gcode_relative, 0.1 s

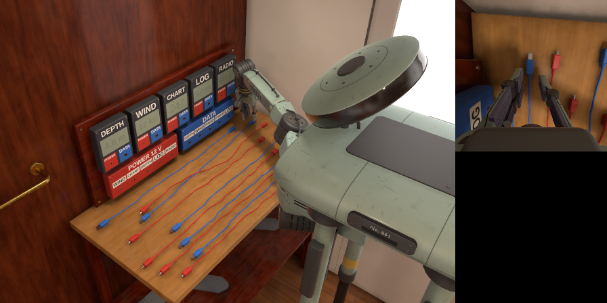R 761 -516 855, 2 -24 -97, -100 -7 -1, 27. Base. Camera -122 740 1832, 50 -62 -61, -78 -63 0

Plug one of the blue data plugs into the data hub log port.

G91 G1 X3.6 Y16.4 Z4.6 A0.1 B-1.4 C-0.6 S27.1
